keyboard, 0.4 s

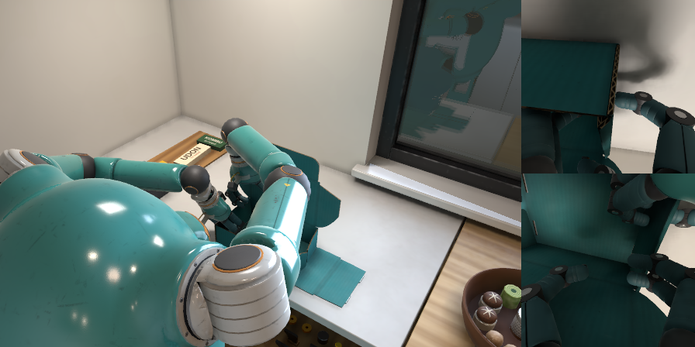R -14 757 949, 20 98 -4, -90 20 39, 43, tips 0 -31 130, 12 29 131, -12 29 130. L -83 825 927, 31 92 25, -79 10 61, 12, tips 0 15 127, 12 -15 129, -12 -14 130. Base. Camera 847, 0 56 83, 100 -1 0

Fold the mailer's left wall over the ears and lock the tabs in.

R> a1 f3 w1 L> x12
